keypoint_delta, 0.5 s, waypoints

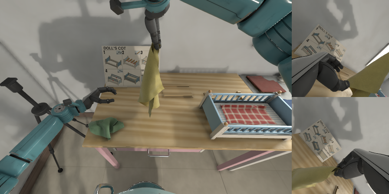R 37 181 403, 21 98 0, 0 0 100, 0, tips 16 41 125, 21 51 126, 6 46 125. L -166 427 384, 100 8 1, 1 -1 -100, 41, tips 15 -19 124, 21 -74 125, 4 -74 125. Base. Head 0 49. Camera 1419, 0 75 66, 100 0 0

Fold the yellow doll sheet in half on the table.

R500500500500500495500500504t503531484i497479490m499491495 L500500500500500504500500495t500500500i500499500m500499499 B500500500
